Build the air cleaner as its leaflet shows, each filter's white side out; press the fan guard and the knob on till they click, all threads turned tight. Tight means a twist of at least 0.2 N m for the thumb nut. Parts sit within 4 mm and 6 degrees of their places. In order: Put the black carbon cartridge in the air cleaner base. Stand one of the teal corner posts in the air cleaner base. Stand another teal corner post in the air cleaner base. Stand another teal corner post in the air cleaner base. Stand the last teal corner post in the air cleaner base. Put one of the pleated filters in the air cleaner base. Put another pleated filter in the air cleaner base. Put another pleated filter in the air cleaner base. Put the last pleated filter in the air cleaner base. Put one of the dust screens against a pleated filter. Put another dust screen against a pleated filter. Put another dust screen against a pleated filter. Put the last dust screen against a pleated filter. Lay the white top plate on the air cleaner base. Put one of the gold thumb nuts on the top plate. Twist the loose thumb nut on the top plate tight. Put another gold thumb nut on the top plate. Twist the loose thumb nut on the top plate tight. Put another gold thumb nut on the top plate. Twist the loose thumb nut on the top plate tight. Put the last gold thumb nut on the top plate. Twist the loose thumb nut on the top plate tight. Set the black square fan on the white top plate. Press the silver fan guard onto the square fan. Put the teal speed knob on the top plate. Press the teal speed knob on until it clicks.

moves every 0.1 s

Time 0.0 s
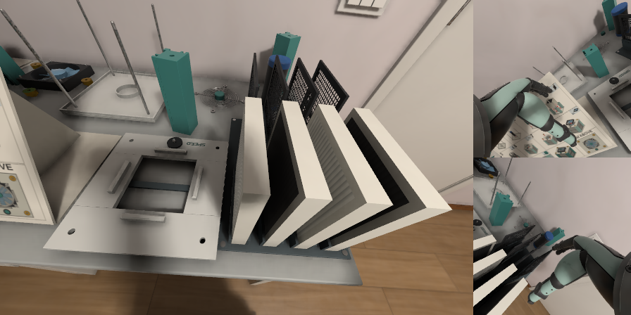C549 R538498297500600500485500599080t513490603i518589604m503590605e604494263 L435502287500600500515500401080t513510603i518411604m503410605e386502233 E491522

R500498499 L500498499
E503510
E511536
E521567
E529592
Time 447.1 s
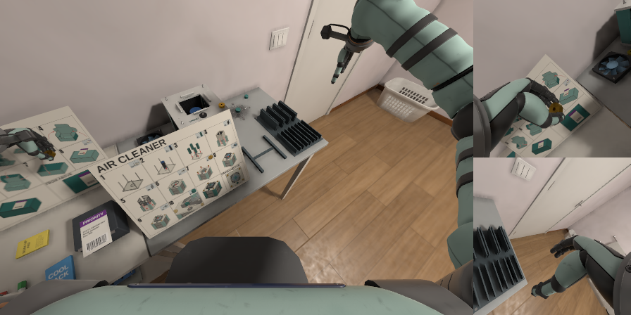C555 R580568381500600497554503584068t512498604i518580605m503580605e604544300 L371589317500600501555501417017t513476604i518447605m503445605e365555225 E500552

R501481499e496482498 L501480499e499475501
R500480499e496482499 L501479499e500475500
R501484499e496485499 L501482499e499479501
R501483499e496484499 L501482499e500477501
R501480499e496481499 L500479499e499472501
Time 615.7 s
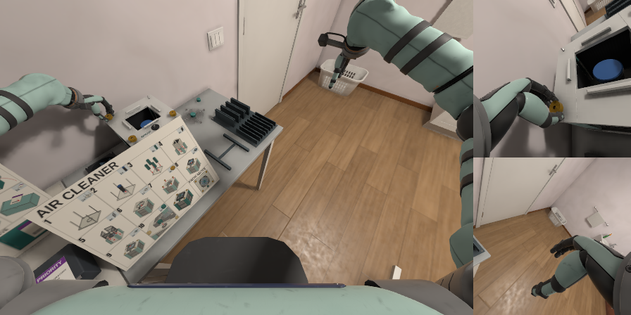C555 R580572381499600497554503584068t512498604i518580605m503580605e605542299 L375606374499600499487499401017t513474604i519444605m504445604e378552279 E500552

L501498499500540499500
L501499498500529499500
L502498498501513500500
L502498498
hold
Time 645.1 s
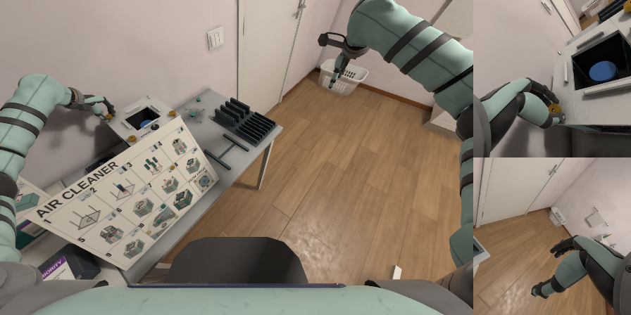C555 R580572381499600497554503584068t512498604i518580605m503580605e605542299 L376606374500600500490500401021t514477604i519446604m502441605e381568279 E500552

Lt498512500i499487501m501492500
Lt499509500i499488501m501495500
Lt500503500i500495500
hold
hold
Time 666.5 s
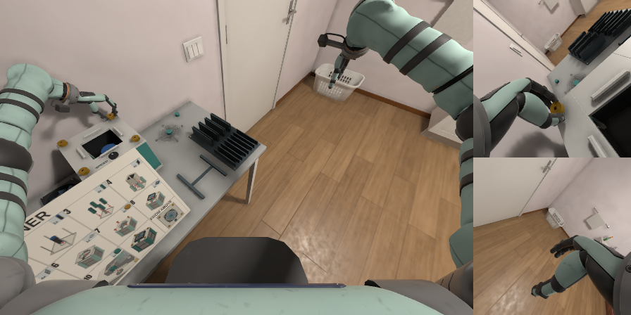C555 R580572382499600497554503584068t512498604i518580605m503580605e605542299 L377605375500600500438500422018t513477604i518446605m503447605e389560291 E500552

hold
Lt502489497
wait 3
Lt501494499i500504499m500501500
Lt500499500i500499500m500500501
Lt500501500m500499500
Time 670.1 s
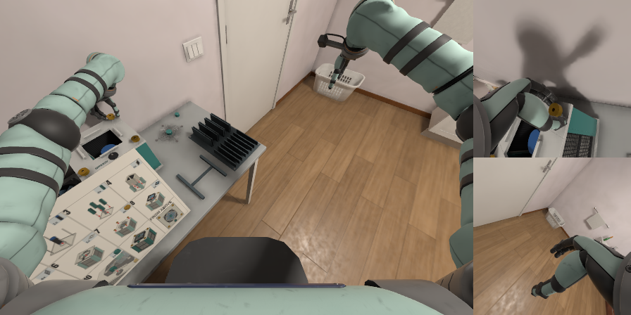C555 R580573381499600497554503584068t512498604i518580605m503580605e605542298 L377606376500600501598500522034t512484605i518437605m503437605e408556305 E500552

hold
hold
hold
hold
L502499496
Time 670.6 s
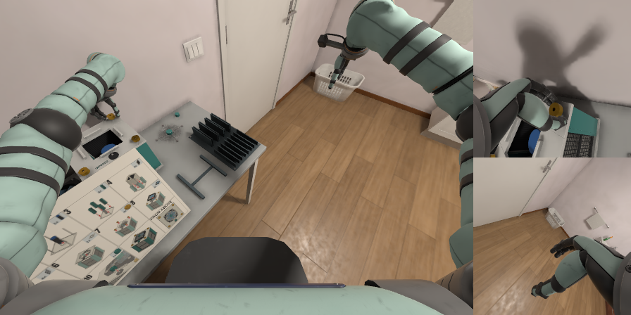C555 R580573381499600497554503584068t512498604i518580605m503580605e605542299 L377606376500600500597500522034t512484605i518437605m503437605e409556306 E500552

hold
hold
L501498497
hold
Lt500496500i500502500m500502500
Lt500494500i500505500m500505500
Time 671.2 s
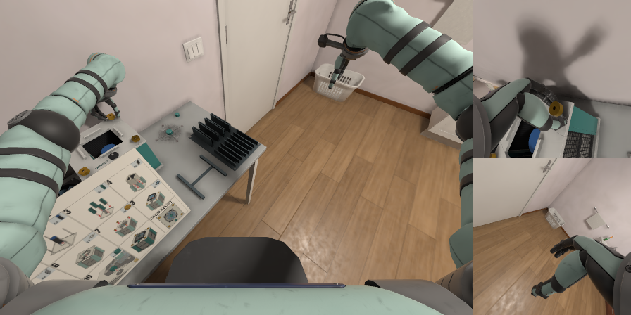C555 R580572381499600497554503584068t512498604i518580605m503580605e605542299 L377606375500600500597500522033t512484605i518437605m503437605e408557305 E500552

Lt500494500i500505500m500505500
Lt500495500i500505500m500505500
Lt500496500i500505500m500505500
Lt500496498i500503499m500501499
Lt501488497i500507498m500502499
Lt502481493i499511496m500504497
Li499511496m500505498
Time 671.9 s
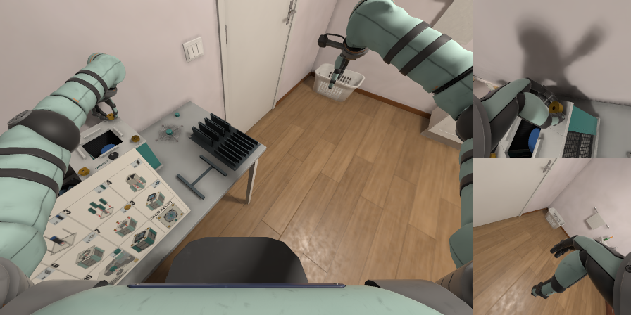C555 R580573381499600497554503584068t512498604i518580605m503580605e605542299 L377606375500600500597500522018t513475604i518444605m503444604e408557305 E500552

Lt502481493i499513496m501506498
L499498496500502500500t501482494
L499498496500514500500t500488497i500509498m500504499
L500498496500529500500t500487496m500504499
L499498496500541500500t500484495i500510497e456501469
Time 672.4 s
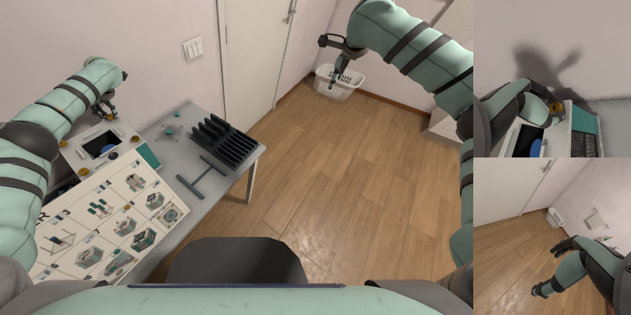C555 R580573381499600497554503584068t512498604i518580605m503580605e605542298 L377606375500600500600500492018t514476604i518444605m503445605e398559299 E500552

L499498497500547500500t500482494i499512497m500505499
L500498497500549499500t500481493i499512496m500505498
L500498498500550499500
L500498498500551499500i499513496
L500498498500551499500
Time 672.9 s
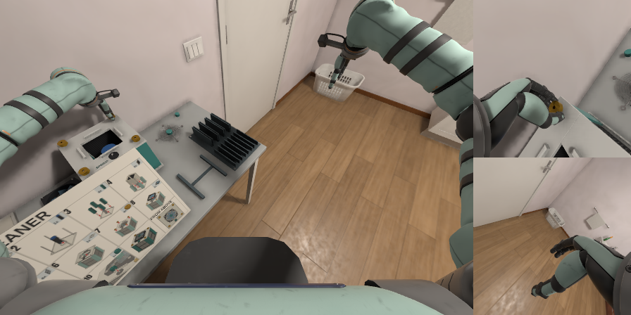C555 R580572382499600497554503584068t512498604i518580605m503580605e605542299 L377606375500600499553499415017t514475604i517444605m503445604e380557282 E500552

L500498499501550499500
L500498499501550499500
L500498499501550499500
L500498499501549499500
L500498499501545500500
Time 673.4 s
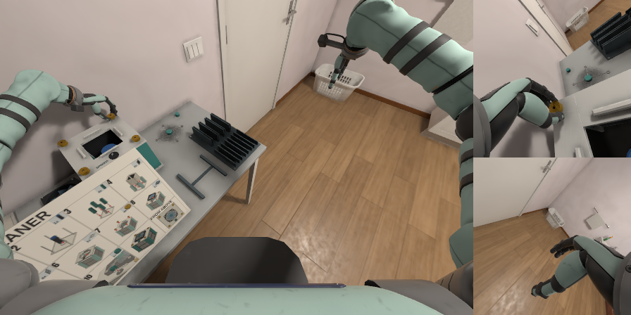C555 R580572382499600497554503584068t512498604i518580605m503580605e605542299 L377606375500600499472499404017t513475604i517444605m503445604e381561281 E500552

L501498500500539500500
L502498499500524500500t499483494i500514495
L503498498500509500500
L502498498500502500500t499485495i500512496m501503499
Lt500488497i500509498m501502500
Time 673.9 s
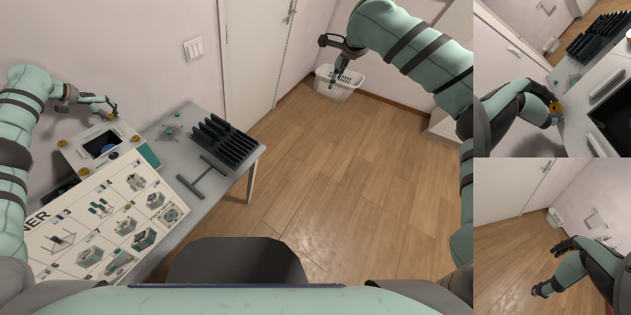C555 R580572381499600497554503584068t512498604i518580605m503580605e605542299 L377606375500600500438500421017t512475604i518445605m503446604e389560291 E500552

Lt500490498i500507498
Lt500496499i500503499m500501499
Lt501500500i499500500m499500500
Lt501501500i499499500m499499500
Lt500501500i500498500m500498500
L501498498t500501500i500497500m500497500
Lt500505500i500495500m500495500
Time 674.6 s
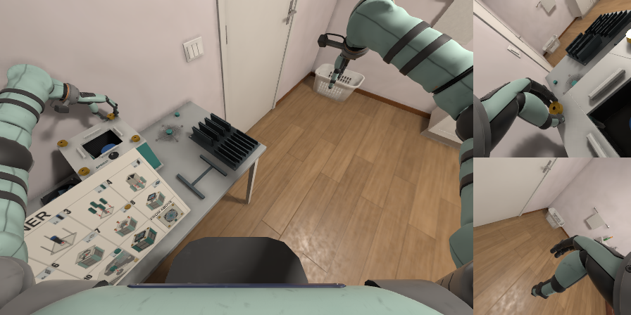C555 R580572382499600497554503584068t512498604i518580605m503580605e605542299 L377606375500600500438500421023t512478604i518442605m503443605e389560291 E500552

Lt501506500m500495500
hold
hold
hold
Lm500499500
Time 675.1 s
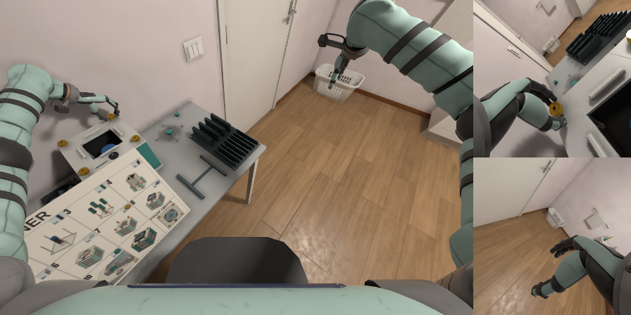C555 R580572381499600497554503584068t512498604i518580605m503580605e605542299 L377606375500600500438500421033t512484604i518438605m503438605e389560291 E500552

L501497498500498500500
L500497499500486500500
L500498499500471500500
L501498497501459500500
L502498497501453500500
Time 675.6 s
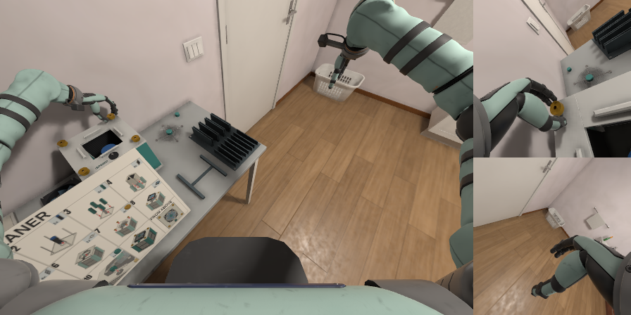C555 R580572381499600497554503584068t512498604i518580605m503580605e605542299 L377606375499600499483499402034t512484604i518438605m503437605e381561281 E500552

L502498498501451500500
L502498499501451500500
L502498500501451499500
L501498500500450500500e514497520
L501498500500450500500
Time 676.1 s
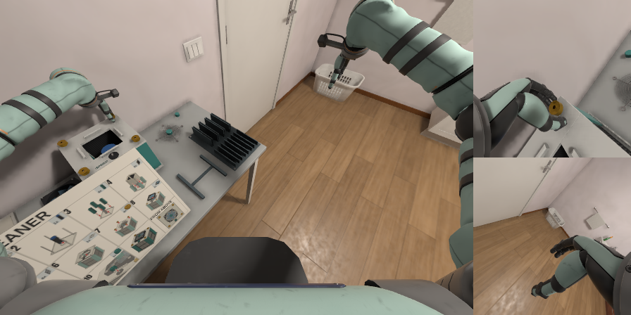C555 R580572382499600497554503584068t512498604i518580605m503580605e605542299 L377606375501600500562499421034t512484604i518438605m503437605e380556282 E500552

L500497499500450501500
L500498499499450501500
L501498499499450501500
L502498499499455501500
L502498498499462501500
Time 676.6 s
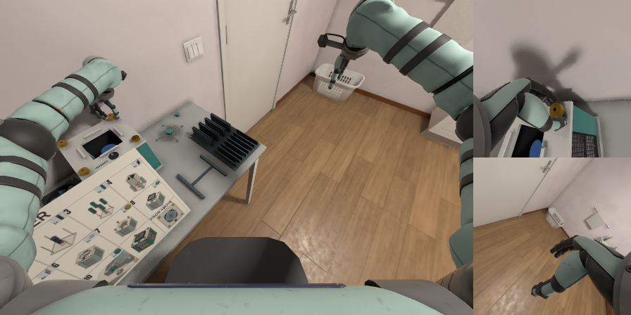C555 R580573382499600497554503584068t512498604i518580605m503580605e605542299 L377606375500600501600500508034t512484604i518438605m503437605e398557299 E500552

L503498497499476500500
hold
L501498496
L500498496500500501500
hold
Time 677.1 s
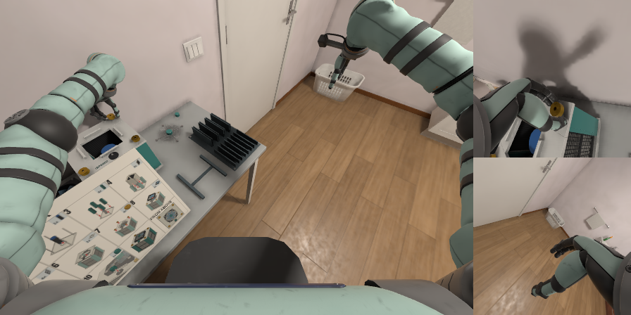C555 R580572381499600497554503584068t512498604i518580605m503580605e605542299 L377605375500600500597500522034t512484604i518438605m503437605e407556305 E500552

hold
Lt500498500i500502500m501501500
Lt500495500i500505500m501507500
Lm500504500
Lt500496500i500505500m500504500
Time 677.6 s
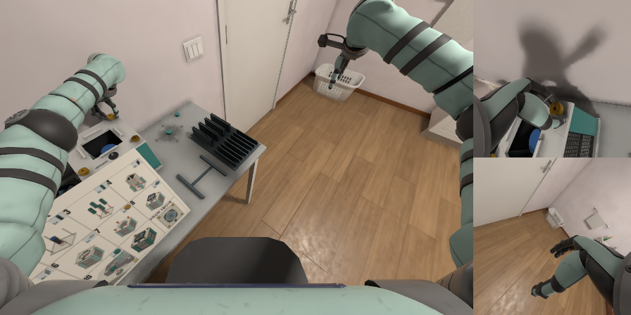C555 R580572381499600497554503584068t512498604i518580605m503580605e605542299 L377606375499600500598501522025t513480604i518442605m504442605e407556305 E500552

Lt500496500i500505500m500504500
Lt500496500
Lt500497499i500502499m500499500
Lt501489497i500506498m500501499
Lt502482494i499511496m500503498
Lt502481494i499512496m500505498
Li499513496m500505499
hold
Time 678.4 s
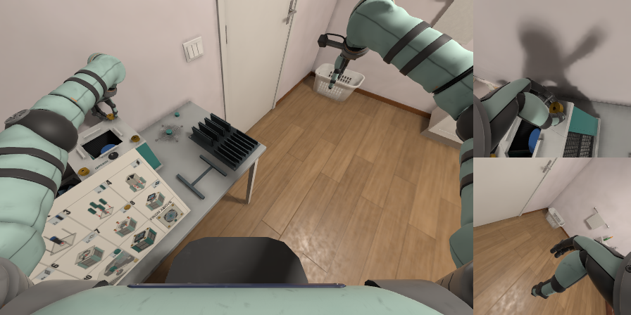C555 R580573381499600497554503584068t512498604i518580605m503580605e605542299 L377606375500600500597500522018t514476604i517445605m503446604e407556305 E500552

L500499496500502500500t501482494
L500499497500514499500t500487496i500509497m500502499
L500499497500529499500t500486496i500510497m500503499
L499499496500540500500t500484495i500512497e457500470
L499499497500547500500t500482494i499513496m500505498e459496467
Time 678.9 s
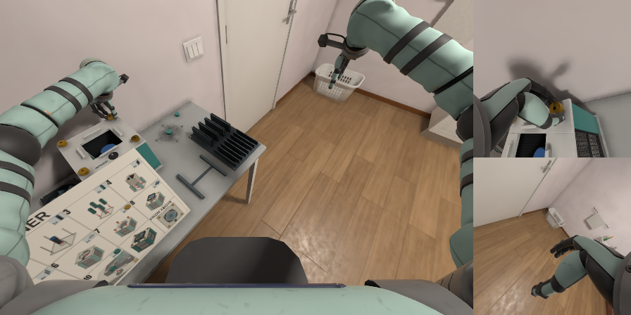C555 R580572381499600497554503584068t512498604i518580605m503580605e605542299 L377606375499600500597501475018t514476604i518446605m503446604e393557295 E500552

L500499497500550499500
L500499497500550499500
L500499497500550499500
L500499497500551499500
L500499497500550499500
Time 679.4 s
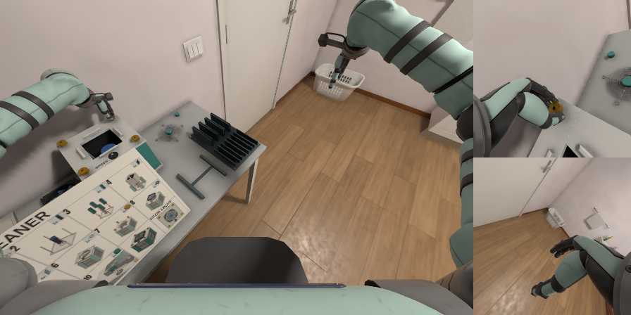C555 R580572381499600497554503584068t512498604i518580605m503580605e605542299 L377606375500600499536499407017t513475604i517445605m503445604e379556280 E500552

L499499497501550500500
L499499498501550500500
L499499498500549500500
L499499499500545499500
L499499499500539499500
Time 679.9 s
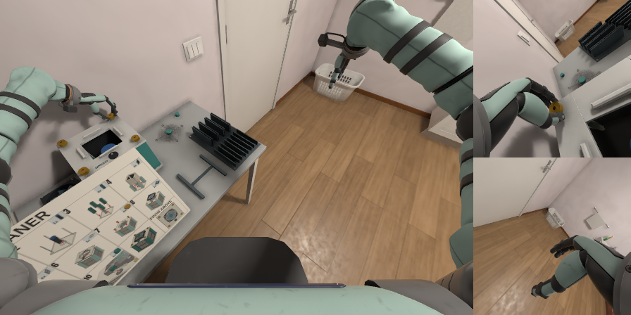C555 R580572382499600497554503584068t512498604i518580605m503580605e605542299 L377606375500600499451500413018t514475604i517445605m503445604e383560285 E500552

L500499498501524500500
L501499498500509500500t498483494
L500498498500502500500
hold
Lt499486496i500511497m501504499
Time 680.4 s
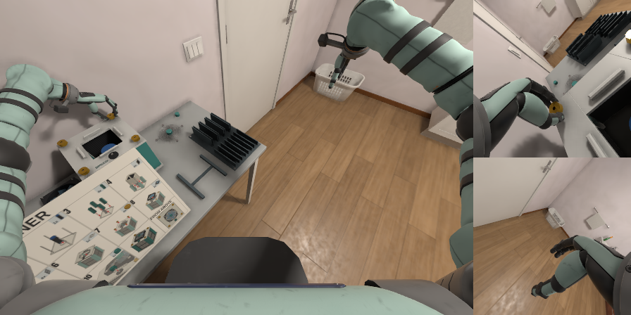C555 R580572381499600497554503584068t512498604i518580605m503580605e605542299 L377606375500600500438500421018t513475604i517445605m503445604e389559291 E500552

Lt500495499i500504499m500502500
Lt500501500i500499500m500500499
Lt500501500m500499500
Lt500501500i499498500m500498500
Lt500502500i499498500m500498500
Lt500505500i500495500m500495500
Lt500505500i500494500
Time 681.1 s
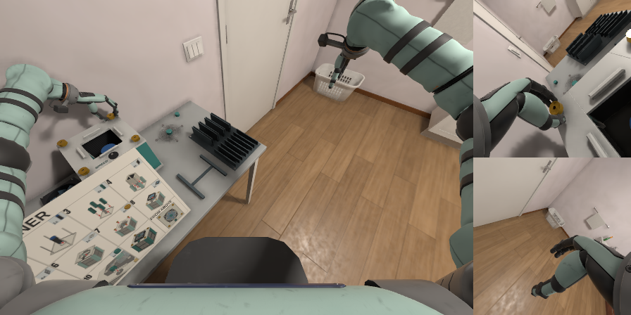C555 R580572381499600497554503584068t512498604i518580605m503580605e605542299 L377606375500600500438500421028t513481604i517440606m503441604e389559291 E500552

Lt500504500i500496500m500496501
hold
hold
hold
L501498498500498500500
L501498499500486500500
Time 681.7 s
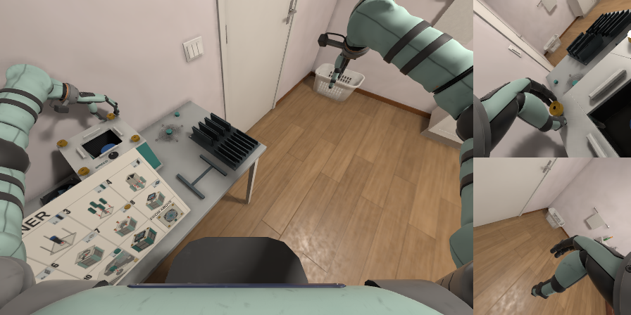C555 R580572381499600497554503584068t512498604i518580605m503580605e605542299 L377606375500600500442500419033t513483604i517437606m503438605e388559290 E500552

L501498498500471500500
L501498497500460500500
L501498497500453500500
L502498498501451500500
L503498500501451500500
